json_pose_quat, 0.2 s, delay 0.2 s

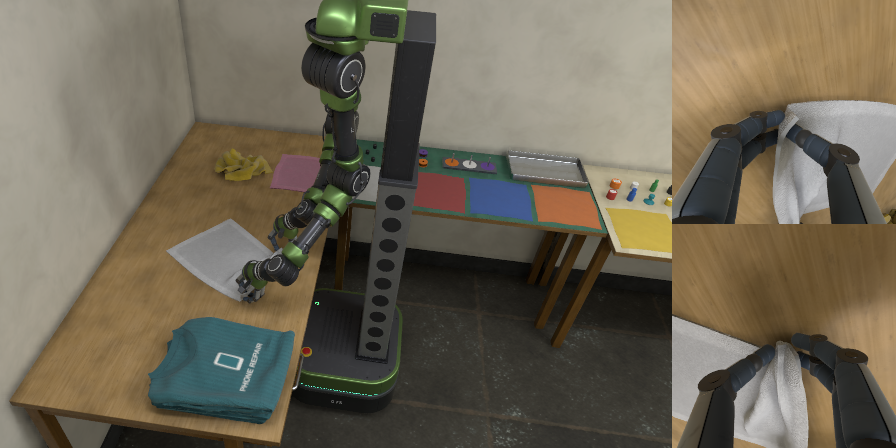R 256 93 787, 17 -5 -98, -95 25 -18, 18, tips 0 -18 145, 12 17 146, -12 17 147. L 318 328 793, 33 -9 -94, 85 -41 34, 0, tips 0 6 143, 12 -7 145, -12 -7 144. Base. Camera -77 1452 2113, 8 -75 -65, -99 -14 5
{"right": {"position": [0.256, 0.093, 0.787], "rotation": [0.054, -0.607, 0.790, -0.071], "gripper": 0.018, "thumb": [0.000, -0.018, 0.145], "index": [0.012, 0.017, 0.146], "middle": [-0.012, 0.017, 0.147]}, "left": {"position": [0.318, 0.328, 0.793], "rotation": [0.128, 0.830, 0.530, 0.118], "gripper": 0.000, "thumb": [0.000, 0.006, 0.143], "index": [0.012, -0.007, 0.145], "middle": [-0.012, -0.007, 0.144]}, "base": [0.000, 0.000, 0.000]}

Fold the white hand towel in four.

{"right": {"position": [0.256, 0.094, 0.788], "gripper": 0.028, "thumb": [0.000, -0.023, 0.145], "index": [0.012, 0.022, 0.147], "middle": [-0.012, 0.022, 0.147]}, "left": {"thumb": [0.000, -0.011, 0.133], "index": [0.012, 0.008, 0.138], "middle": [-0.012, 0.006, 0.139]}}
